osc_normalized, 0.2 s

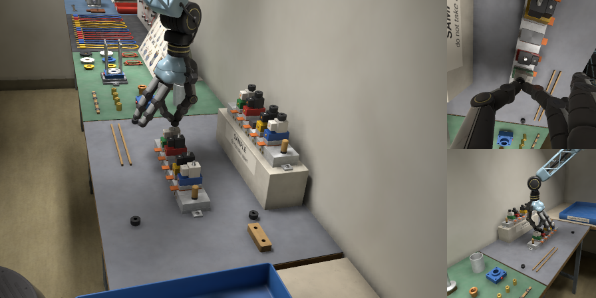R 647 -248 145, -3 0 -100, -98 21 3, 0, tips 0 -13 176, 30 106 171, 0 10 179, -30 99 175. Camera -73 -1199 681, 62 63 -47, 74 -66 9

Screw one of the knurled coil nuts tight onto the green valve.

[0.000, 0.006, -0.016, 0.000, 0.000, 0.000, 1.00, 0.000, 0.000, 0.000, 0.000, 0.000, 0.000, 0.000, 0.000, 0.000, 0.000, 0.000, 0.000]
